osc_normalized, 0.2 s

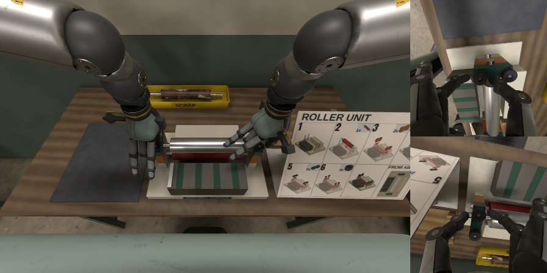R 389 -163 135, -1 -1 -100, -23 97 0, 36, tips 0 -28 145, 23 97 134, 0 26 147, -23 98 134. L 387 147 136, 0 0 -100, 98 -17 0, 34, tips 0 28 145, 23 -89 140, 0 -24 146, -23 -90 139. Base. Head 0 55. Camera 126 0 558, 57 0 -82, 0 -100 0

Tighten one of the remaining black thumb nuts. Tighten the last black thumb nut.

[-0.001, -0.001, -0.002, 0.016, 0.001, 0.653, 0.42, 0.000, 0.000, 0.000, 0.000, 0.011, -0.010, 0.000, 0.000, 0.000, 0.000, 0.011, -0.010, 0.003, -0.002, -0.003, 0.000, 0.000, 0.646, 0.44, 0.000, 0.000, 0.000, 0.000, -0.041, -0.032, 0.000, -0.006, 0.003, 0.000, -0.038, -0.032, 0.000, 0.000, 0.000, 0.000, 0.000]
